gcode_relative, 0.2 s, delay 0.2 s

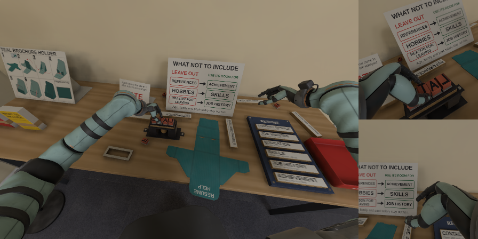R 468 -432 1038, 40 58 -71, 82 -57 -1, 27, tips 13 12 104, 13 66 106, 5 37 62. L 549 -14 908, -19 -41 -89, -95 30 6, 15, tips 14 -19 104, 13 -54 105, 5 -38 52. Base. Camera 153 -18 1343, 64 -15 -75, -19 -98 3

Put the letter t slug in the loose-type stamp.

T1 G91 G1 X0.0 Y0.0 Z0.0 A0.0 B0.0 C0.0 S27.1
T2 G91 G1 X-0.6 Y1.4 Z-1.5 A-1.6 B-0.5 C0.0 S0.3
